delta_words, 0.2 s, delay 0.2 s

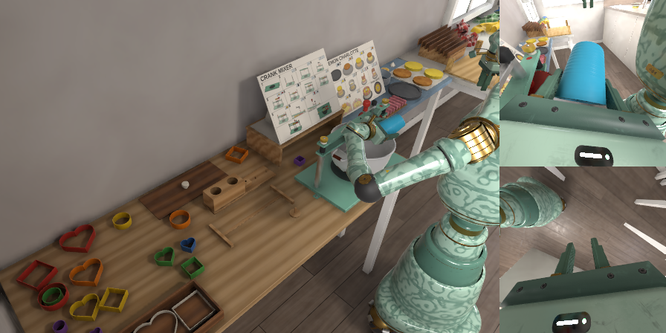R 1004 824 1511, -1 100 -1, 6 1 100, 31. L 556 888 1284, 83 24 51, 44 29 -85, 73. Base. Camera 1943, 0 65 76, 100 0 0

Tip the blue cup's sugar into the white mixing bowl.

R right 0 L right 17 down 32 away 5 tipnear 9 tipleft 31 close 6 B500500500
